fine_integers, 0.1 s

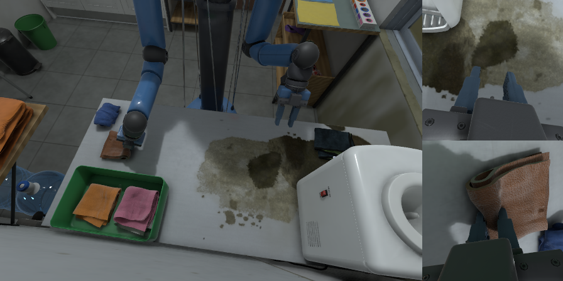R 491 -290 770, 2 -43 -90, 4 -90 43, 18. L 390 320 951, 53 0 -85, 0 -100 0, 36. Base. Camera 806 102 1540, -45 -5 -89, -15 99 2
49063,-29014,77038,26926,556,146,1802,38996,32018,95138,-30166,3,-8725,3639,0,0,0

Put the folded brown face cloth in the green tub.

49172,-29459,78784,27966,546,240,989,39028,31998,95131,-30164,5,-8718,3639,4,-12,-3
